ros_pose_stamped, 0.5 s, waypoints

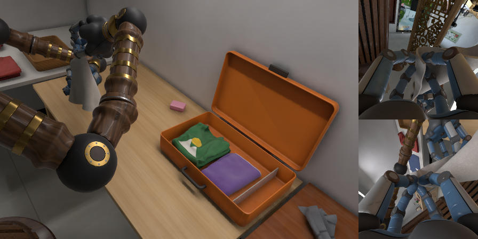R 559 33 445, -24 83 -51, -76 -48 -43, 4, tips 0 -14 175, 14 1 173, -5 10 174, -9 -4 172. L 528 74 256, -67 -74 10, 28 -38 -88, 27, tips 0 25 176, 22 0 175, 0 -21 175, -21 0 175. Base. Camera 248 -861 850, 52 59 -61, 79 -61 8
right_pose: {position: {x: 0.5587, y: 0.0326, z: 0.4451}, orientation: {x: -0.804, y: 0.326, z: 0.306, w: 0.392}}
right_gripper: {position: 0.0042}
right_thumb: {thumb_x: 0.0000, thumb_y: -0.0140, thumb_z: 0.1751}
right_index: {index_x: 0.0138, index_y: 0.0010, index_z: 0.1735}
right_middle: {middle_x: -0.0054, middle_y: 0.0098, middle_z: 0.1739}
right_ring: {ring_x: -0.0094, ring_y: -0.0037, ring_z: 0.1720}
left_pose: {position: {x: 0.5280, y: 0.0744, z: 0.2559}, orientation: {x: -0.384, y: -0.548, z: 0.737, w: 0.093}}
left_gripper: {position: 0.0268}
left_thumb: {thumb_x: 0.0000, thumb_y: 0.0250, thumb_z: 0.1764}
left_index: {index_x: 0.0217, index_y: 0.0001, index_z: 0.1750}
left_middle: {middle_x: 0.0002, middle_y: -0.0214, middle_z: 0.1750}
left_ring: {ring_x: -0.0213, ring_y: 0.0001, ring_z: 0.1750}
base: {forward: 0.0000, left: 0.0000, turn_left: 0.000}

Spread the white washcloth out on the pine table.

right_pose: {position: {x: 0.5588, y: 0.0325, z: 0.4451}, orientation: {x: -0.804, y: 0.326, z: 0.306, w: 0.392}}
right_gripper: {position: 0.0002}
right_thumb: {thumb_x: 0.0000, thumb_y: -0.0005, thumb_z: 0.1664}
right_index: {index_x: -0.0089, index_y: 0.0000, index_z: 0.1587}
right_middle: {middle_x: -0.0001, middle_y: -0.0118, middle_z: 0.1583}
right_ring: {ring_x: 0.0078, ring_y: 0.0002, ring_z: 0.1595}
left_pose: {position: {x: 0.5281, y: 0.0744, z: 0.2558}, orientation: {x: -0.384, y: -0.548, z: 0.737, w: 0.093}}
left_gripper: {position: 0.0296}
left_thumb: {thumb_x: 0.0000, thumb_y: 0.0242, thumb_z: 0.1782}
left_index: {index_x: 0.0234, index_y: 0.0001, index_z: 0.1772}
left_middle: {middle_x: 0.0002, middle_y: -0.0230, middle_z: 0.1773}
left_ring: {ring_x: -0.0229, ring_y: 0.0001, ring_z: 0.1773}
